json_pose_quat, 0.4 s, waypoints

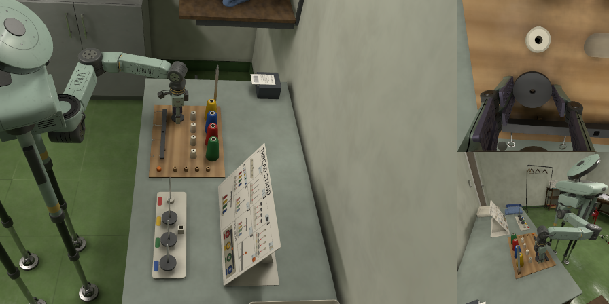R 698 133 827, 0 0 -100, -29 -96 0, 56. Base. Camera 230 -1210 2187, 33 58 -74, 91 -41 8
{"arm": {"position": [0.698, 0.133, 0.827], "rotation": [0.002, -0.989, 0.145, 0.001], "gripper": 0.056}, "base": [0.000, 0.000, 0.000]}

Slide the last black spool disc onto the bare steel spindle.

{"arm": {"position": [0.686, 0.106, 0.867], "gripper": 0.047}}
